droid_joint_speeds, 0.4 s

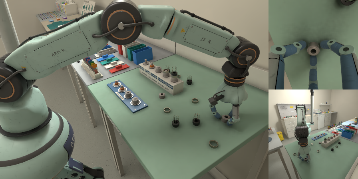R joints 11 58 51 2 63 -89, 645 -132 17, 1 0 -100, 22 97 0, 37, tips 0 -26 146, 23 13 146, -23 13 146. Torso joints 277. Base. Camera 259 -559 497, 13 83 -54, 97 -22 -11

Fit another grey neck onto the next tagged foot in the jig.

[0.00, 0.00, 0.00, 0.00, 0.00, 0.00, 0.80, 0.000, 0.009, 0.000, -0.011, -0.006, 0.000, 0.008, -0.005, 0.000, 0.000, 0.000, 0.000, 0.000]
